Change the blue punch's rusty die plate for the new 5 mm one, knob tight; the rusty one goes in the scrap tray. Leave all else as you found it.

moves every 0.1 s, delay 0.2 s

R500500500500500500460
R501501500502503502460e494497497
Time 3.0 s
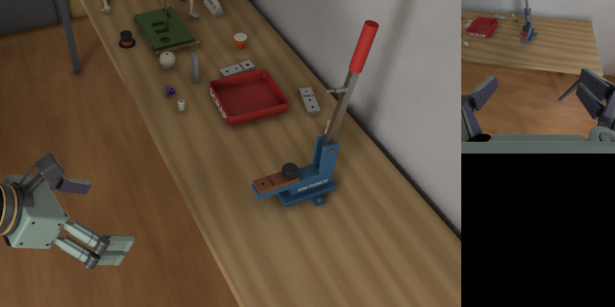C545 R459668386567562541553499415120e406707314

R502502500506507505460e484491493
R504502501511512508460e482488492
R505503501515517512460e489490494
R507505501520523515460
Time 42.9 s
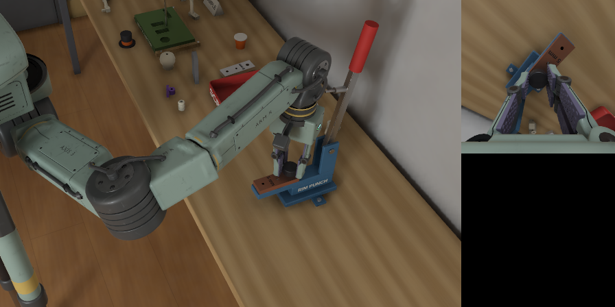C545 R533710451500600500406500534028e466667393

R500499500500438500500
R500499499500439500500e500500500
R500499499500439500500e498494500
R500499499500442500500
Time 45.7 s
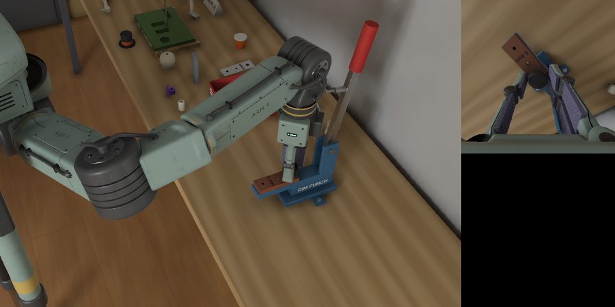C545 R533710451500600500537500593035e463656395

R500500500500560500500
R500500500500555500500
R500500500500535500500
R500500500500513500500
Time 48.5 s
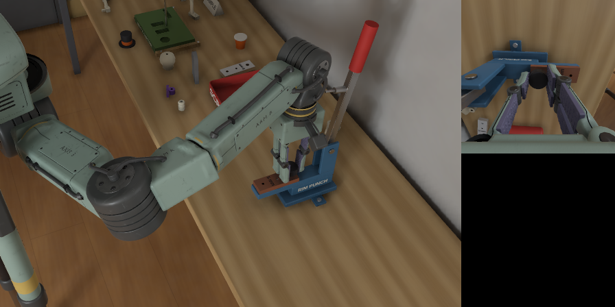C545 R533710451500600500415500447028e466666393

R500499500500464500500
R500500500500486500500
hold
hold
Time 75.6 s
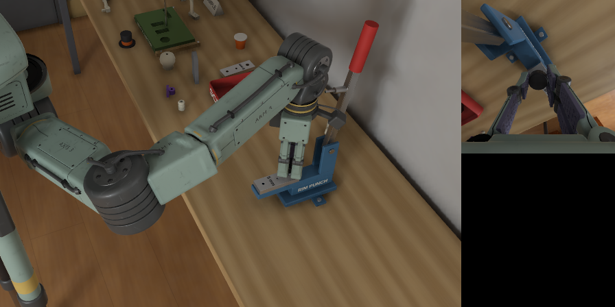C545 R533707452500600500481500402028e466663394

R500505500
R500504500
hold
R499501500500501500500
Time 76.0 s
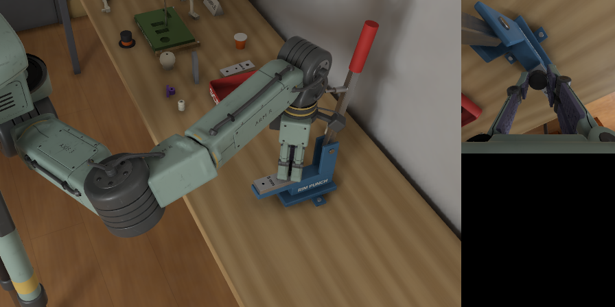C545 R533709451500600501481501402028e466664393

R499501500500507500500
R499501500500528500500e497493500
R499501500500549500500e495486501
R499501500500560500500
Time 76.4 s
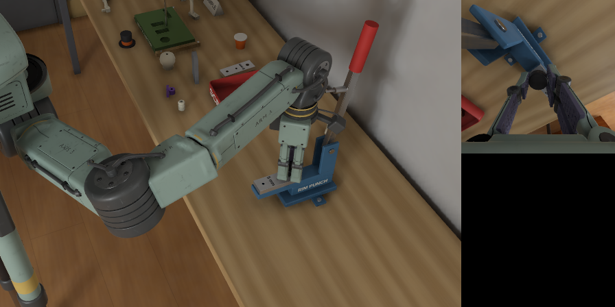C545 R533710451500600500473500404028e466664393

R499501500500560500500e496485503
R499501500500562500500
R500501501500563500500e499494502
R500501501500560501500
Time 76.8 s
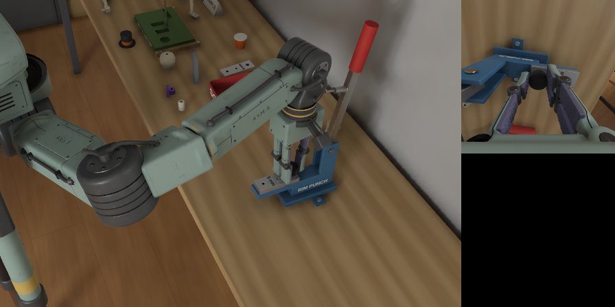C545 R533710451500600500409501458028e464659394

R500501501500561500500
R500501501500562500500e501501500
R501501501500561500500
R501501501500561500500e502504500
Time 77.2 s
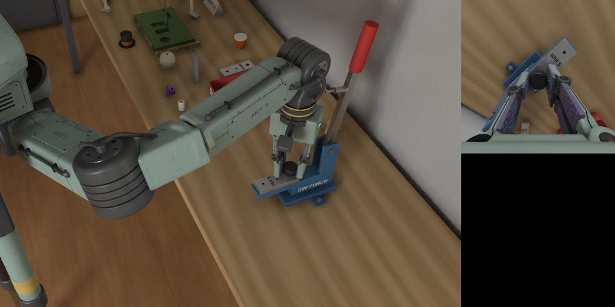C545 R533710451500600500411500545028e463656395

R501501501500562500500
R501501501500561500500e500499501
R501501500500562500500e500500500
R502501500500561500500
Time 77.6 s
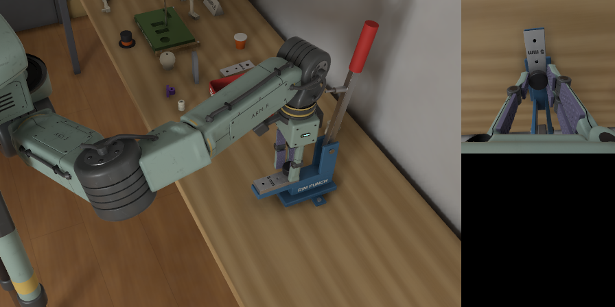C545 R533710451500600500479500598028e463657395

R502501500500563500500e501503499
R502501500500563500500
R502501499500563500500e501505499
R501501499500561499500
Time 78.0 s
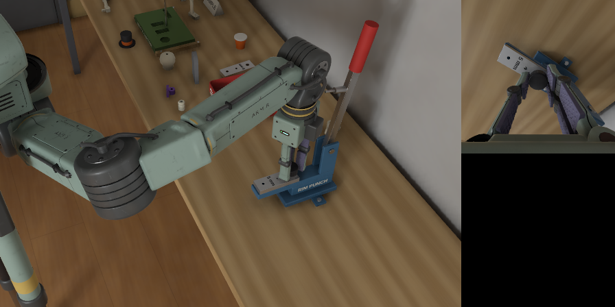C545 R533710452500600500564500577028e463656395

R501501499500562500500e499498500
R501501499500562500500e500501499
R501501499499559500500
R501501499499536500500
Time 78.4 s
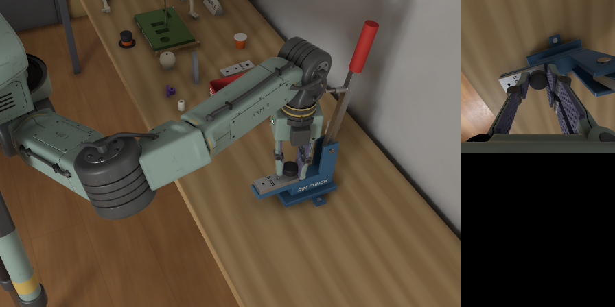C545 R533710452500600501600500499028e463656395

R500501498500514500500
hold
hold
R500500500500500500500
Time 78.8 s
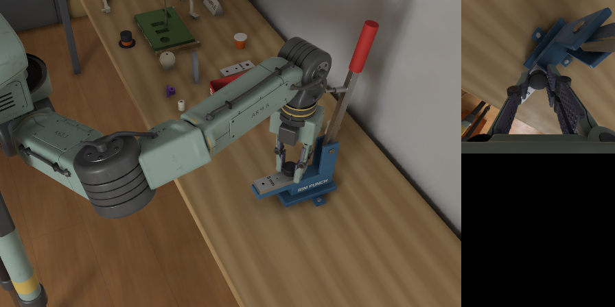C545 R533710452500600501590500456028e463656395

hold
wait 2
R500500499499493500510
R500501499499483500507
R500501499500465500500
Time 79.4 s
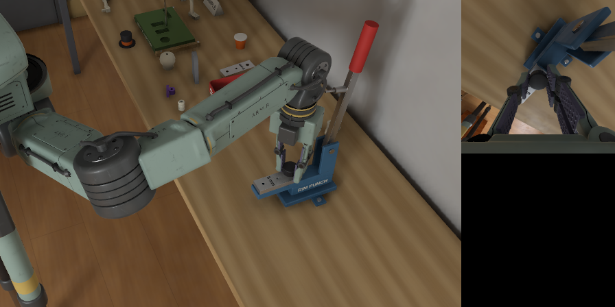C545 R533710452500600501590500456028e463656395

R500500500500449500500e504514497
R500500500500441500500e504512498
R500500500500441500500
R500500500500440500500e505514499
